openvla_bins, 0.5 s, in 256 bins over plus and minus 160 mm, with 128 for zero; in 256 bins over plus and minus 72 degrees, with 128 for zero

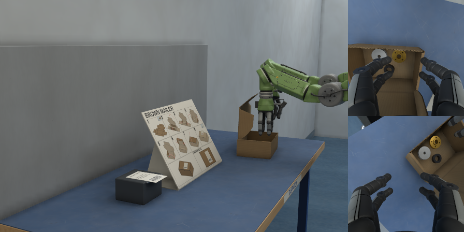R 488 0 2182, -2 99 -15, -86 -9 -51, 62, tips 18 -39 147, 18 39 147, -18 38 147, -18 -39 146. L 416 67 1948, 2 99 15, -32 15 -93, 62, tips 19 39 146, 18 -39 146, -18 -39 146, -18 39 147. Base. Camera 1350, 0 -99 -17

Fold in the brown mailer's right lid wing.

68 115 181 99 181 131 126 128 128 128 128 128 128 128 128 128 128 128 128 131 193 159 129 131 131 126 128 128 128 128 128 128 128 128 128 128 128 128 128 128 128
